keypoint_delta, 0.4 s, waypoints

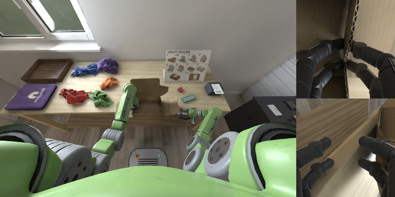R 260 785 328, -76 61 21, -59 -79 16, 38, tips 18 -28 147, 18 27 146, -18 27 146, -18 -27 146. L -122 767 390, 0 100 0, -100 0 -1, 0, tips 18 5 146, 18 -7 145, -18 -6 146, -18 6 146. Base. Head 0 58. Camera 1602, 0 85 53, 100 0 0

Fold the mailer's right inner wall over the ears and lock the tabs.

R479445532529525478502520473t500497500i500508500m500505500r500496500 L500504500500499498500499498t502471480i499542466m498542468r499458464 B500500500
